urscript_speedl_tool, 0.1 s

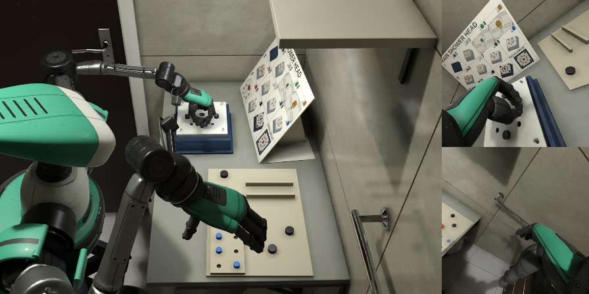R 8 669 491, 0 100 0, 100 0 1, 96, tips 15 -12 123, 21 106 124, 4 106 125, -13 107 122, -28 104 102. L -55 1052 1228, 1 100 1, -98 1 -20, 9, tips 15 -34 124, 24 -57 125, 6 -59 125, -10 -43 56, -22 -42 51. Base. Camera 1154, 1 69 72, 100 -1 0

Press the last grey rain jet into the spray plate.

speedl(in_tool([0.000, 0.000, 0.000, 0.00, 0.00, 0.00]), a=5) # right
rq_move(0) # right
set_thumb([0.000, 0.000, 0.000]) # right
set_index([0.000, 0.000, 0.000]) # right
set_middle([0.000, 0.000, 0.000]) # right
set_ring([0.000, 0.000, 0.000]) # right
set_little([0.000, 0.000, 0.000]) # right
speedl(in_tool([0.000, -0.004, 0.007, 0.00, 0.00, 0.00]), a=5) # left
rq_move(255) # left
set_thumb([0.000, 0.000, 0.000]) # left
set_index([0.000, 0.000, 0.000]) # left
set_middle([0.000, 0.000, 0.000]) # left
set_ring([0.000, 0.000, 0.000]) # left
set_little([0.000, 0.000, 0.000]) # left
set_base([0.000, 0.000, 0.00])
